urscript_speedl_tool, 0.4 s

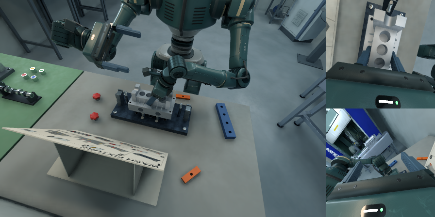R -81 250 412, 97 7 -22, -23 43 -87, 110. L -24 504 461, -43 90 11, 24 0 97, 52. Base. Camera 618, 4 78 62, 100 -6 0

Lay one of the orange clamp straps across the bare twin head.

speedl(in_tool([0.000, 0.000, 0.000, 0.00, 0.00, 0.00]), a=5) # right
rq_move(0) # right
speedl(in_tool([-0.006, 0.000, 0.012, 0.00, 0.00, 0.00]), a=5) # left
rq_move(158) # left
set_base([0.000, 0.000, 0.000])
